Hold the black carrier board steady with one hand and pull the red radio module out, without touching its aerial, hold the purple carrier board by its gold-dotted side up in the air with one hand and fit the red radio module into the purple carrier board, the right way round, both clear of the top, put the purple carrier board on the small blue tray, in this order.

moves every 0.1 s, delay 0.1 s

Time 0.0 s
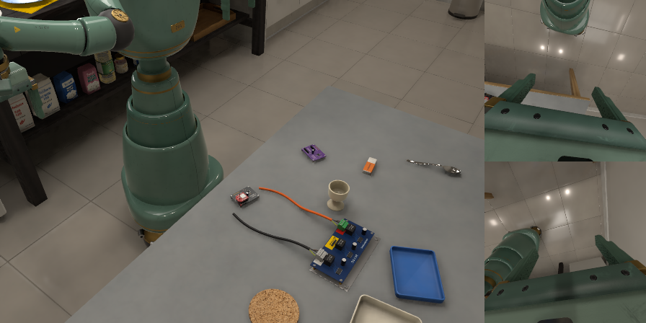C541 R381644441500600500439500421110e428610491 L498634572499600500562500579110e543572630

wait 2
B502499500
B505498500
R500500500 B507497500
B509495500
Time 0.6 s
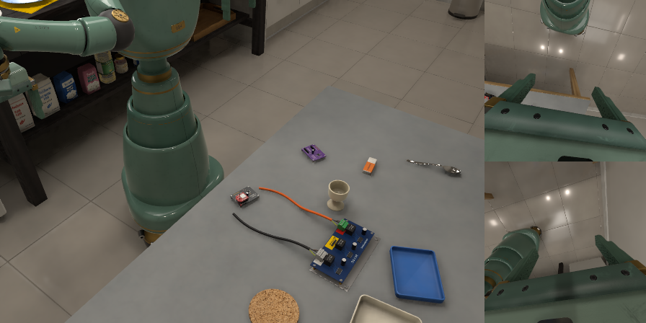C541 R382644440500600500439500421110e429610490 L499634571499600500562500579110e543572629

B512494500
B514493500
B516493500
B518492500
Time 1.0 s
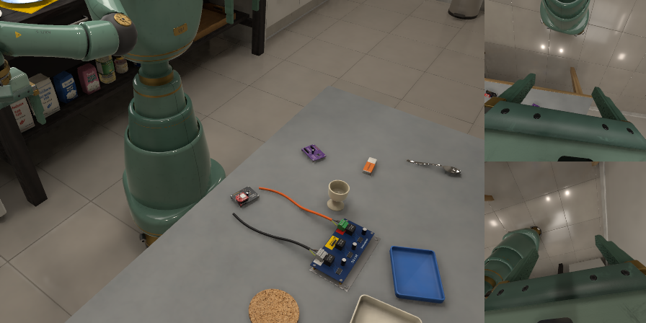C541 R384644434500600500439500421110e431610485 L501634565499600500562500579110e545572624

L500499501 B520491500
B521490500
B523489500
B525488500
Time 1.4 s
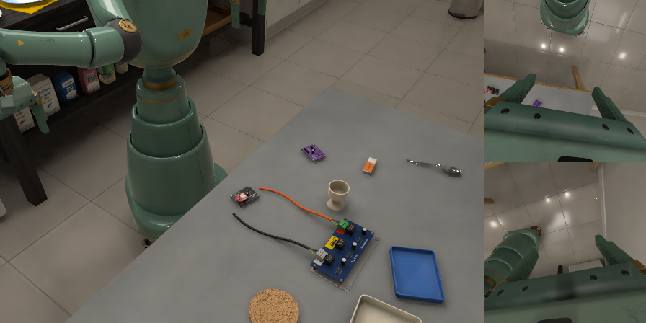C541 R389644426500600500439500421110e435610477 L506634557499600500562500579110e550572616

B526487500
B526487500
B527487500
B529487500
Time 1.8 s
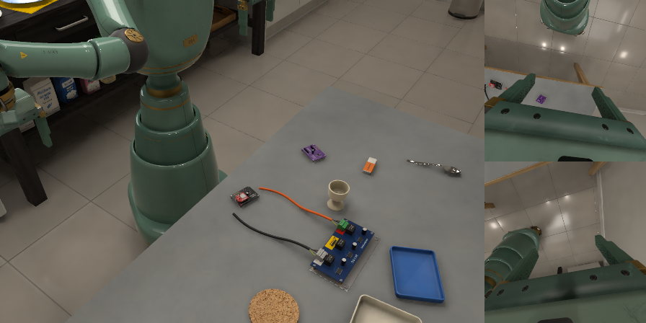C541 R394644415500600500439500421110e441610466 L511634546499600501562500579110e555572605

B529486500
B530486499
B530486499
B530486500
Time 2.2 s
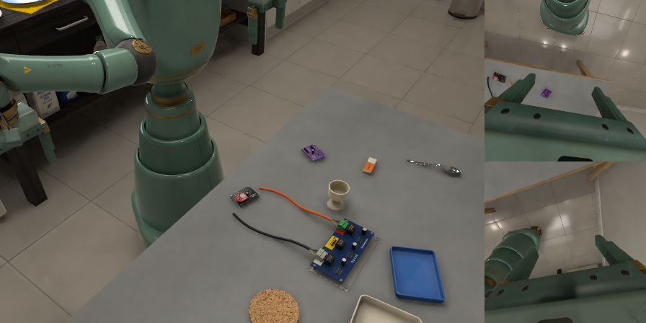C541 R400644402500600500439500421110e447610453 L518634533499600501562500579110e561572592

B529486500
B529486500
B529486500
B528487500
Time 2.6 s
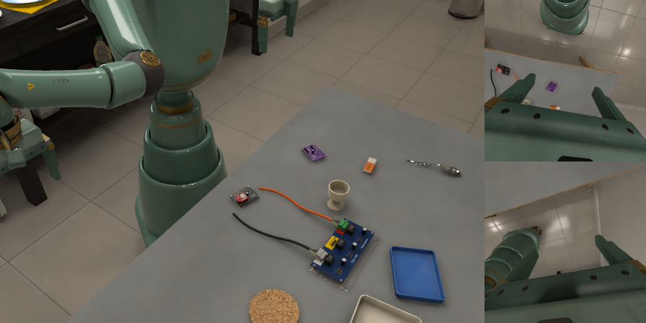C541 R407644390500600500439500421110e453610441 L524634520499600500562500579110e568572579

B527488500
B526488500
B524488500
B523489500
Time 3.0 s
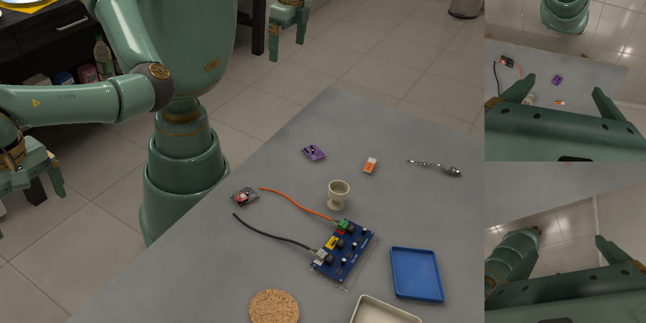C541 R413644378500600500439500421110e459610429 L530634509499600500562500579110e574572568

B522490500
B520490500
B518491500
B516493500
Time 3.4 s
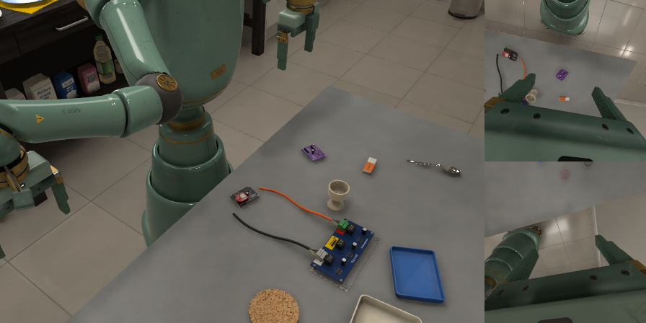C541 R417644369500600500439500421110e464610420 L534634500499600501562500579110e578572558

B514494500
R500499501 B512494500
B509495500
B507497500
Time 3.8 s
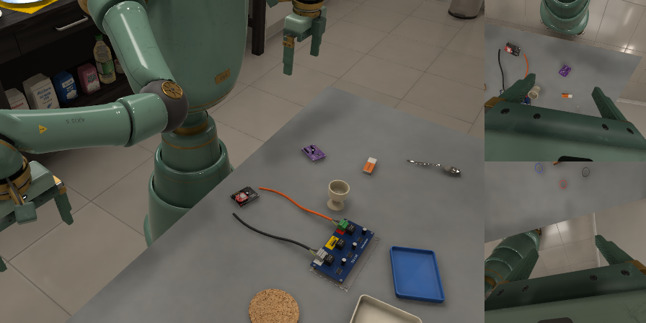C541 R420644363500600500439500421110e467610414 L537634494499600501562500579110e581572552

B505498500
hold
hold
hold
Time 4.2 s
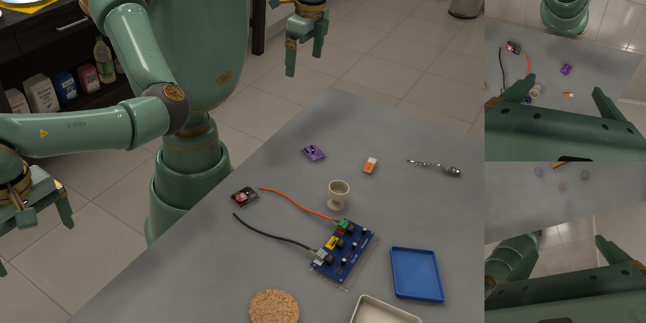C541 R421644362500600500439500421110e468610412 L538634493499600501562500579110e582572550

R505505501497500501460e506505506 L499501500500499501460
R512513500494499501460e512514513 L498503498500498503460
R520523501490499502460e514532526 L497505497499496505460
R526531502486498503460 L495507495498493506500
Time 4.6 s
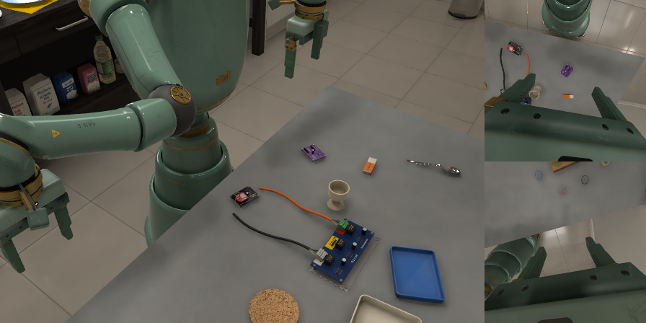C541 R424648362499600494440495420068e470613414 L537635492496600500560502580107e582573550

R529536505484495502468 L492509493498491508469
R529538509484493500500 L491511492499490510500
R525535512486491497500 L490513490499489512500
R520530515489489496500e497530544 L489515489498488512500
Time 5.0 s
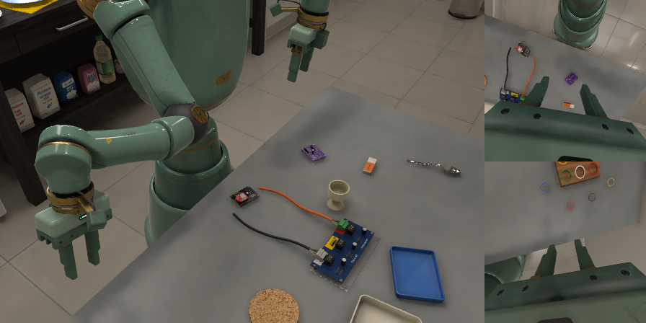C541 R436664365499596472446476419036e473635434 L534639489483599497548510587061e583579551

R514524518492487494500e494523536 L489516489498487513500
R509517520495486493500e493517526 L489516489499487513500
R506510520498487492500e492512517 L488516488499486512500
R504505520500487492500e489511511 L488516487499486512500
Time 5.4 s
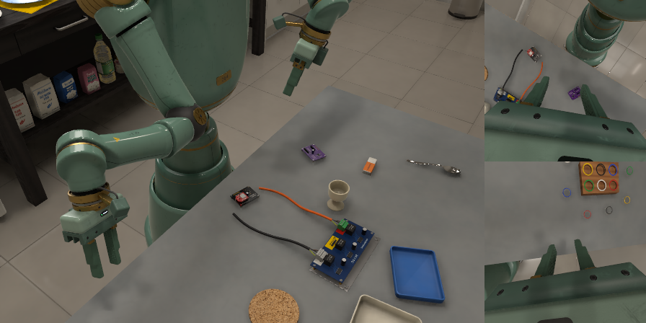C541 R441673373513592463459471413036e471645450 L529646484466594491527519594061e583589552

R504501521502487493500e485511508 L489517486500486512500
R506497521503488494500e481512507 L489518487500486512500
R510495520503488495500 L489519486500486512500
R515496522504487497500 L488519485500486512500
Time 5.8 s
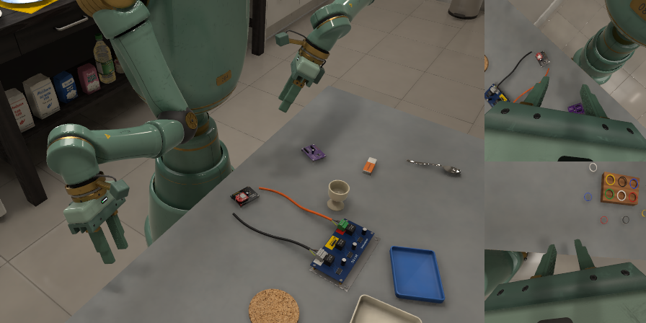C541 R444673382528591469473477407036e465650454 L524654478453586483503521598061e582599553

R521497524504487499500 L488520484500486512500
R526498526504486502500 L488521484500486512500
R532499528504485505500e465515525 L489521485501487512500
R537501531503485507500e450516524 L489521485501487511500
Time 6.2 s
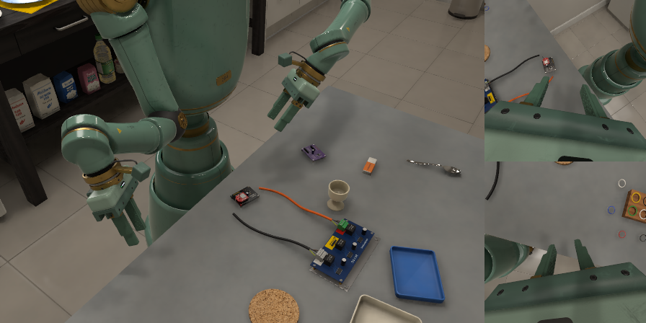C541 R453672392532593480493481402036e457655462 L519663471442577473479518596061e578609553

R539504534503485509500e447512517 L489520485500488510500
R540504535502485510500e449506504 L490520485500489509500
R539504536502485510500e447500487 L491519485500490508500
R538504538502485510500e449493468 L491518486500491508500
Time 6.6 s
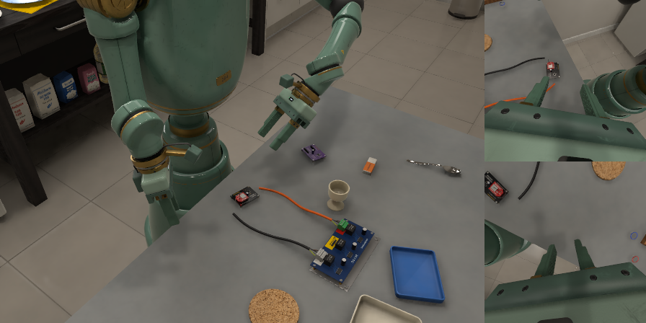C541 R470673407522597489517485403036e437660469 L515672464437568464461512591061e574619552

R536503539502485510500e460486452 L491518487500491507500
R534503540503485510500e479481444 L491519487500492507500
R532505541503486510500e499481447 L492519486500492507500
R530507540503486509500e515485460 L492520485500492507500
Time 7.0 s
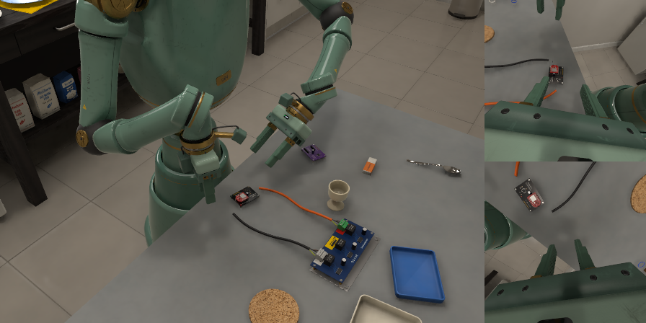C541 R486674424508600495540492409036e420654450 L511680458434561456449506586061e568627551

R527511537503486506500e523495482 L491521486499493507500
R525515533503486503500 L491520487499493506500
R519514525502489501500 L493515489499495505500
R512511515502492500500 L495509493500497503500
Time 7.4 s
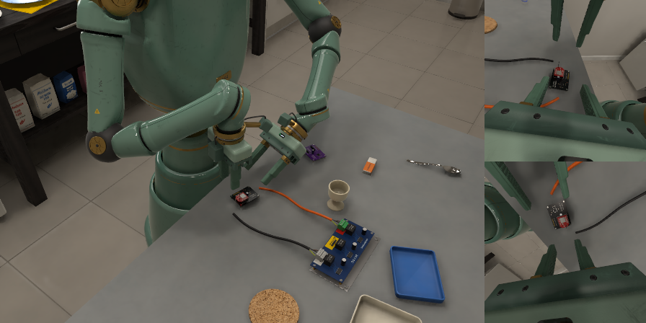C541 R497680440500600499558499419036e428652441 L508688452433554449440501580061e560636548

R506506507501496499500 L498504497500498501500
L499501499
hold
hold
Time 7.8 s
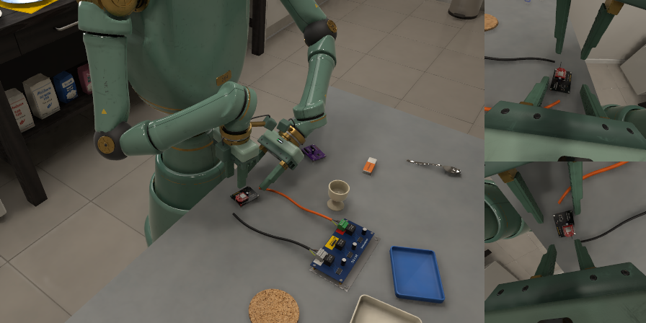C541 R499682443500600500562500422036e431654445 L507690450434553447438500578061e557638547

R501501499 L501502499500500501497
R501502500 L502505498
R503504500 L501508497
R504505500 L499509496
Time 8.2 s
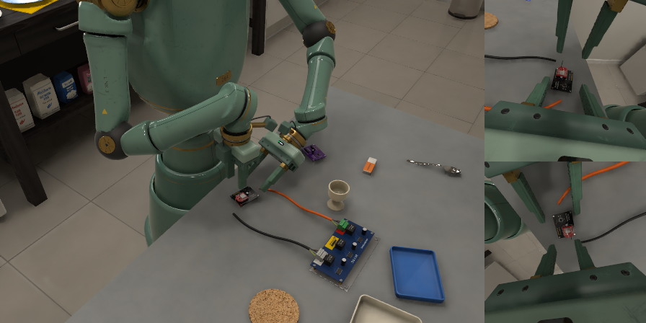C541 R499683442500600500562500422036e432654445 L507692450433553447438500578058e556638547

R504506500 L496508495
R505507500500500499500 L494508494
R505507499 L493507495
R505506500 L494506496
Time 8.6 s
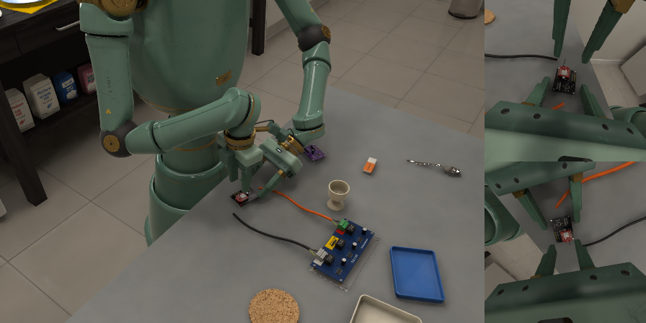C541 R502686442501600500562500422036e433655449 L505695447433552447438499578058e552640544

R504504500 L496504497
R502502500 L498502498
R501501500 L499501500500500500500
R500500500
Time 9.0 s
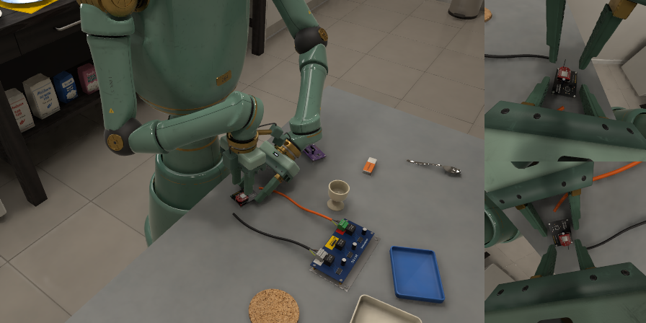C541 R503687442501600500562500422036e435656452 L504697446433552447438499578058e550641542

hold
L500499500
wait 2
R500500500
R500501500
R500504501500501499500
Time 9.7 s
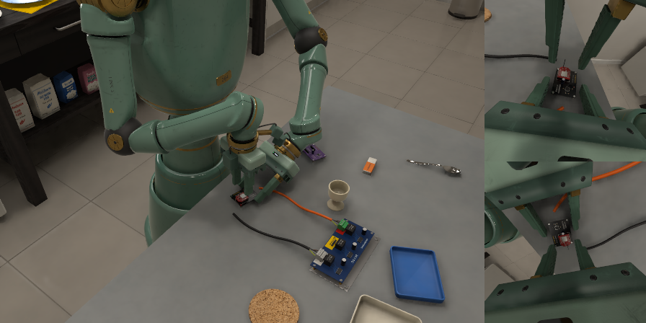C541 R503688442501600500562499422036e435656452 L504697446433552447438499578058e550641542

R499506501 L500499500500500501460
R499509502 L499499500500500501460
R500511500e499502509 L499500500500500500460
R500511500 L500500500500500500490
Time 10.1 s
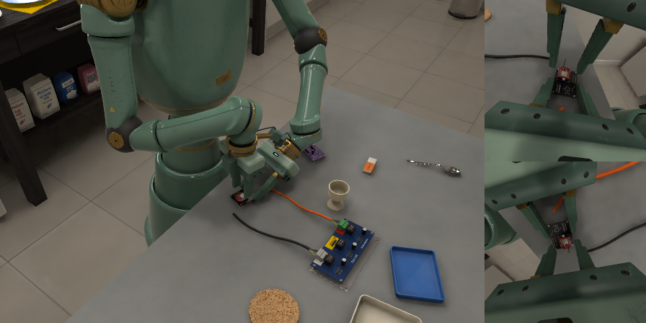C541 R503691442502600500561499421036e434658456 L504697446433552447438499578044e550641542

R500510501 L500500500500500500490
R500508501 L500500500500500500490
R500506500
R500503500
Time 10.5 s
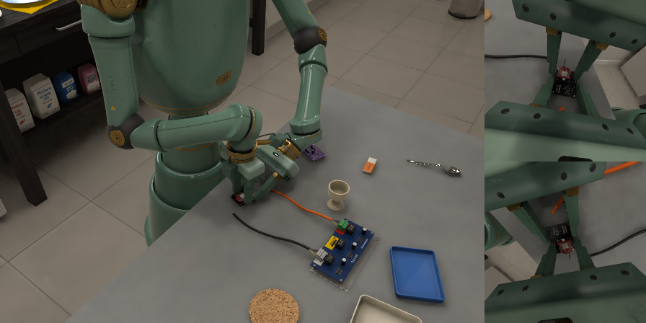C541 R503695442502600500561499421036e434658460 L504697446433552447438499579044e549641542

R500502500
hold
hold
hold
R500500500500500500464
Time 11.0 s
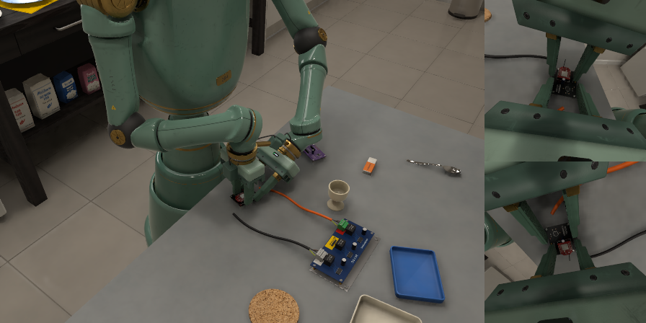C541 R503696442502600500561499421036e434659461 L504697446433552447438499579044e549641542

hold
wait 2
R500499500
hold
R500498500 L499502501
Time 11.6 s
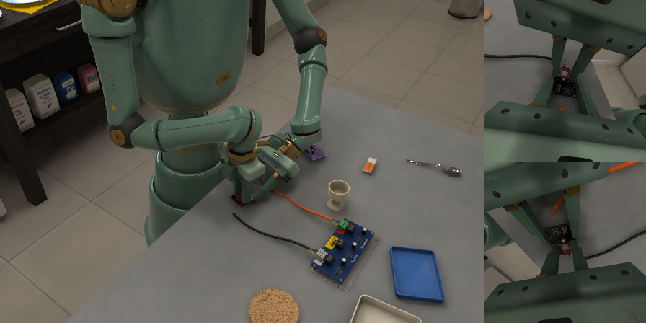C541 R503696442502600500562499421023e434659461 L504697446433552448438499578044e549641542

R500496500 L499503501
R500494500
R500492500 L500504501
R500491501
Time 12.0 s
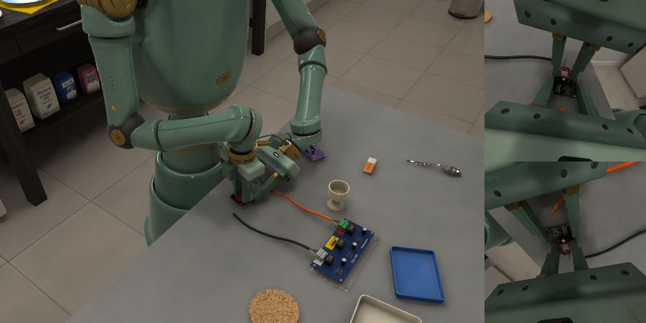C541 R503695442502600500561499421023e434659461 L504697446432551447438499578044e549642542

R500490500 L500504501
R500490500 L500503501
R500486500 L500502501
R499485500 L500501501
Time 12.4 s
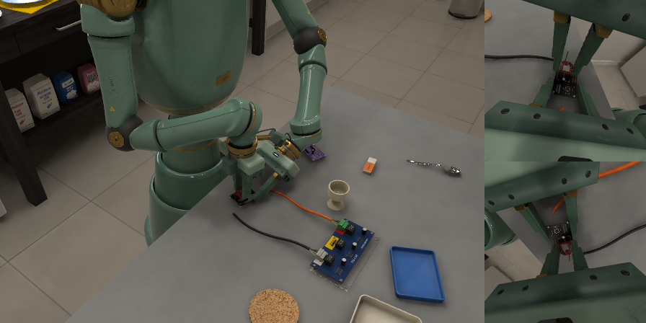C541 R503691442502600500561499421023e434658457 L504697446432551447438499578044e549641542

R499487500
R500491500 L500500501
hold
hold
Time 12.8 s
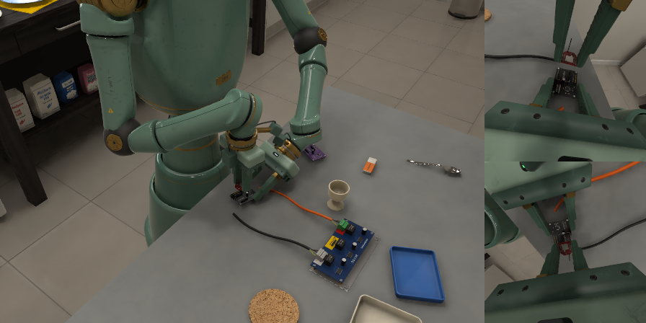C541 R503686442502600500562499421023e434656452 L504697446433552447438499578044e550641542

L500500500
hold
L500500500500500500517
hold
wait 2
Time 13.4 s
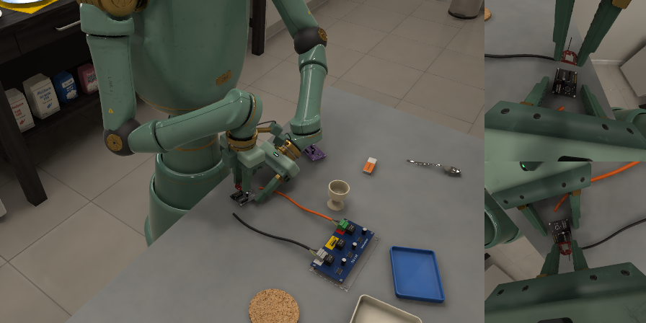C541 R503686442502600500561499421023e434656451 L504697446432552448438499578061e550641542

L501498501
L503495502
L506491505
L509487508
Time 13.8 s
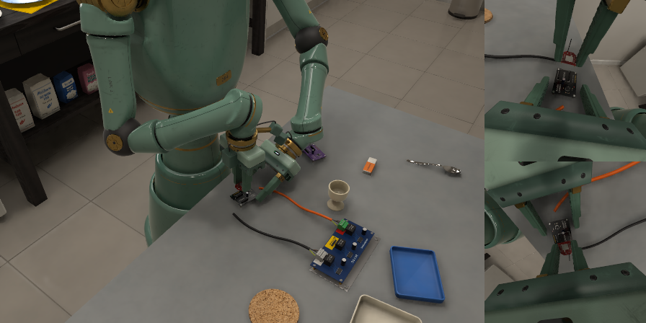C541 R503686442502600500561499421023e434656451 L505696447433552448438499578061e550641543

L511482510
L512478510
L514474513500501501500
L515473517500501503500
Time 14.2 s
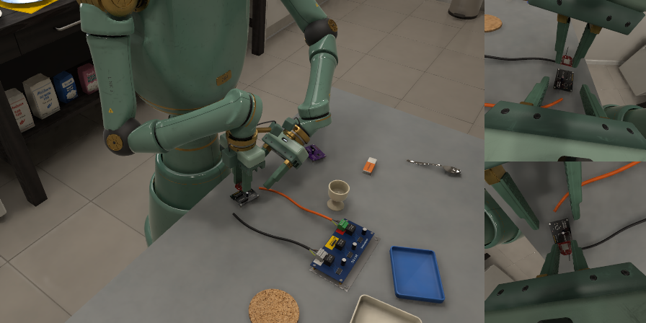C541 R503686442502600500561499421023e434656451 L510688451433552447438499578061e557638548

L519477523500502505515
L523484532501505508500
L527490537500506509500
L529495538500506509500
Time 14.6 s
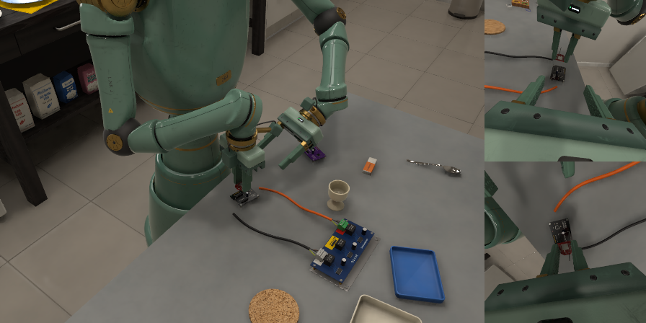C541 R503686442502600500561499421023e434656452 L519679463426547451442493581076e565634558

L532499538500505507500
L535502536499505505500
L537506533499505502500
L539510530498505498500
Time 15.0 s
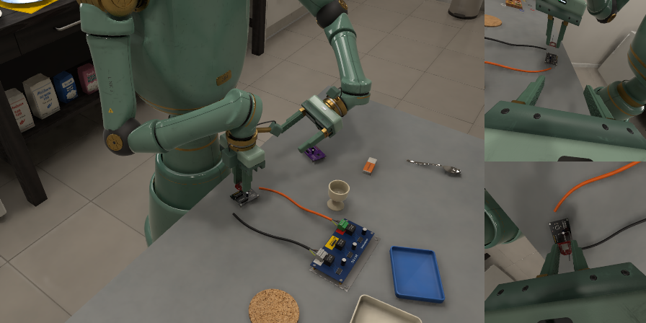C541 R503686442502600500561499421023e434656451 L533679478420540456448489585076e567632569

L539515526498504495500
L539518521498503492500
L534517515498502491500
L523514509499502492500
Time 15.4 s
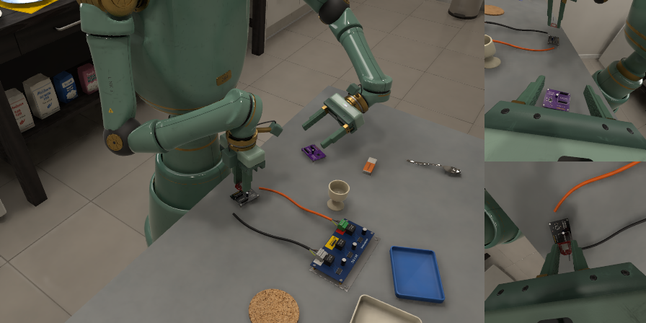C541 R503686442502600500561499421023e434656451 L550686489421546459452497588076e569630573

L513509505500501495500
hold
L501501500500500499500
L500500500
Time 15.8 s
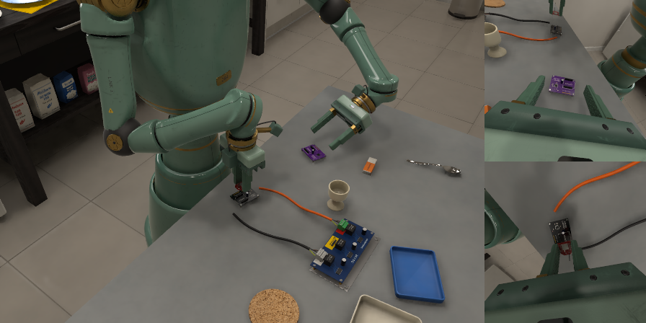C541 R503686442502600500561499421023e434656451 L555689491424550459453500588076e570629572

hold
L499501500
L499503500
L498507499
L497510498
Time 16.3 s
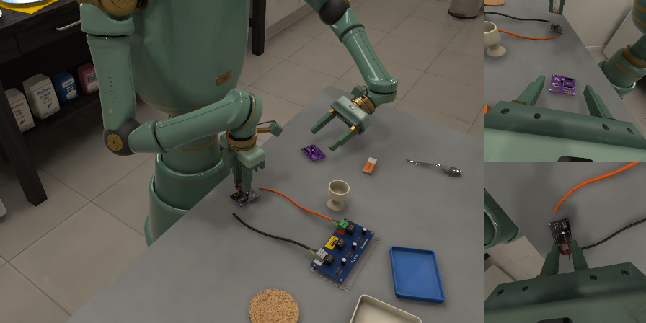C541 R503686442502600500561499421023e434656451 L555690490424550459453500588076e569630572

L496512498
L496513498
L495511497499500500500
L494508497
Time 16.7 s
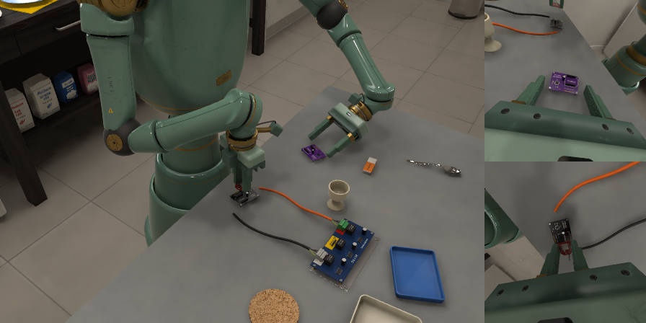C541 R503686442502600500561499421023e434656451 L553695489424550459453500588076e567632569

L495505497
L496503498
L497502499
L499501500
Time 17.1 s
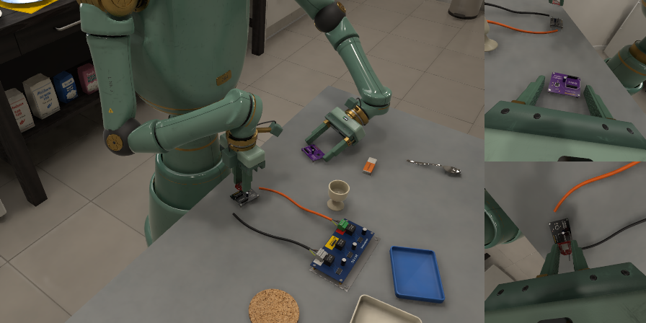C541 R503686442502600500561499421023e434656451 L551698488424550459453501588076e566634567

hold
hold
L500500500500499500460
L500500500500500500460
L500500500500500500460
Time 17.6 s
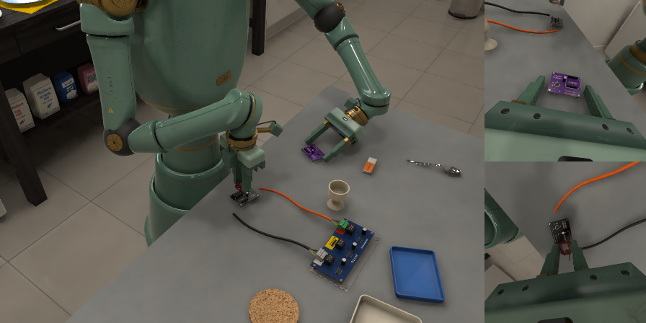C541 R503686442502600500562499421023e434656451 L551698488424550459453500588062e566634568

L500499499500500500490
L500497500500500500490
L499492500500500500490
R501498500 L500485500
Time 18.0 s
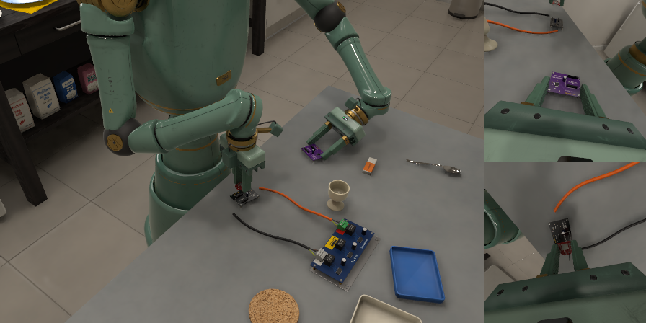C541 R503686442502600500561499421023e434656451 L551697488424550459453500588059e566634568

R502497499500501500500 L500477498
R506493498500505499500 L502472492498499501500
R513488496500510499500 L503472485497498503500
R519483493500514498500 L505474478497497503500
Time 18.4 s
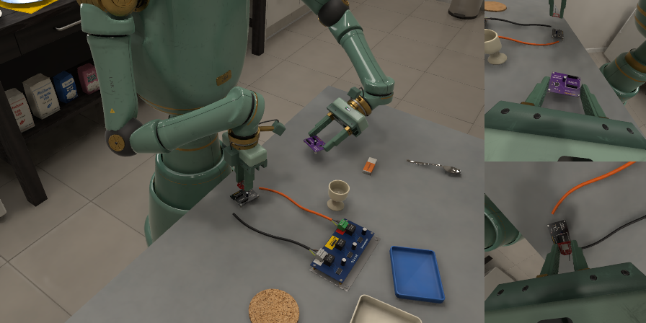C541 R505684442503600500557498418023e436656450 L552687486424549457452501587059e569631571

R523479491500516498500e523490482 L506475473496496503500
R525476491501517498500e524487477 L506476470496496503500
R525476490501518497500e524486478 L505478469497495502500
R525476491500519497500e524485481 L505479468497494502500e498500483
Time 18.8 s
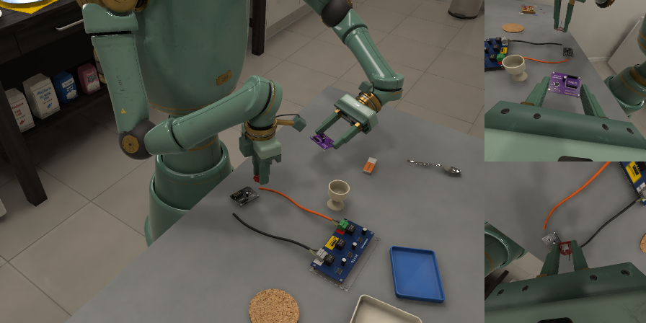C541 R515675438505600500536498407023e446652443 L555677474424543451447503585059e570629565

R525476491500518497500e524484483 L506480468497493501500e497500483
R526476490500518497500e524483485 L505480468498493500500
R526477490501518497500e524483488 L505482467498493499500
R526476490501518496500e524484491 L505483466499492498500
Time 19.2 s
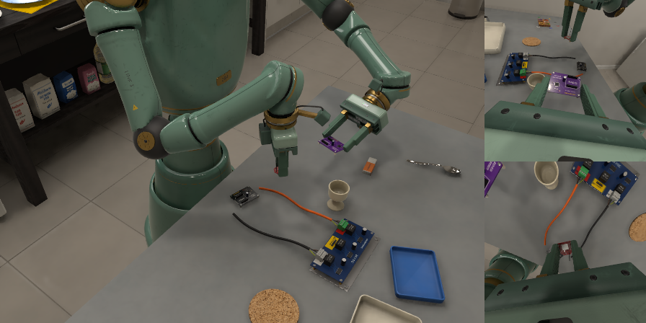C541 R526665434508600498508497400023e456645435 L557668460429540443439505579059e569628557

R526476490501518496500e524484494 L505484466499492497500
R526476490500518496500e525484497 L504485466499491496500
R527476489500518496500e526484500 L504486464500490495500
R526477489501518496500 L504488464501490494500
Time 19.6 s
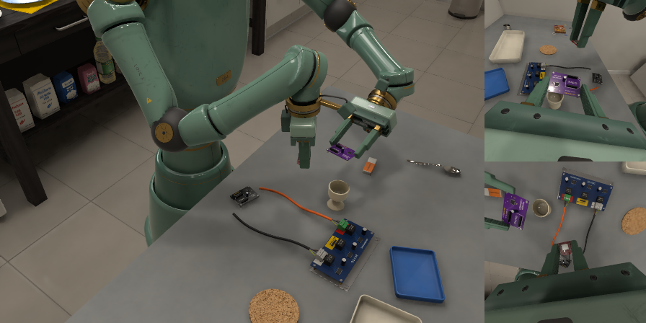C541 R538655430512599496481499402023e467637432 L559662445438543434430509571059e569625549

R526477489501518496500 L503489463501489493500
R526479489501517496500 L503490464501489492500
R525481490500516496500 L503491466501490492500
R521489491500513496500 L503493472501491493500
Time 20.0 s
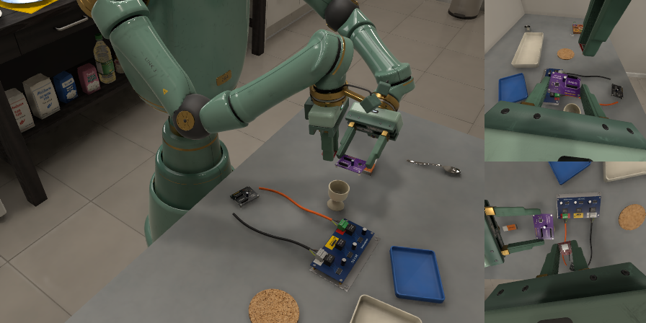C541 R550645425516599495456503410023e478630434 L561657429453549427422515560059e568620540

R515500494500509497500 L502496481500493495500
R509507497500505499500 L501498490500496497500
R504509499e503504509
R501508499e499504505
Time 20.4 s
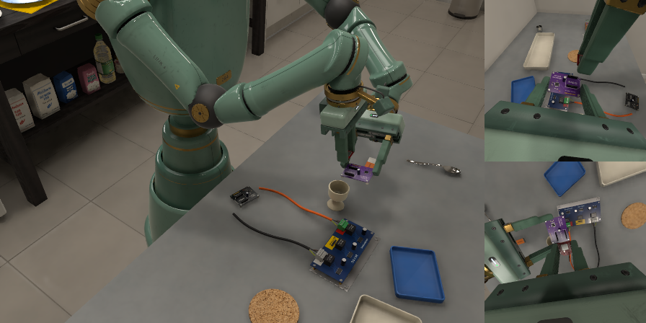C541 R556645423518598494446505416023e485629441 L562656422462552424418519554059e567617534

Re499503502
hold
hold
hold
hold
